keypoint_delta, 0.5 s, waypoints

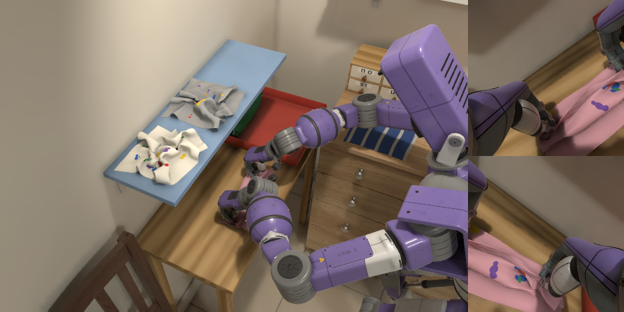R 25 1141 964, 0 100 0, -89 0 46, 0, tips 16 45 122, 21 57 125, 4 54 124, -12 52 122. L -48 1143 804, 0 100 0, 89 0 -46, 0, tips 12 -45 124, 23 -46 124, 4 -55 127, -13 -47 121. Base. Camera 1168, -3 73 68, 100 4 0

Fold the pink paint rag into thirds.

R507496497492500503492499503t502515493i499487495m501497498r500500500 L507495497494500502494499502t506478490i496511495m501511494r500500500 B500500500
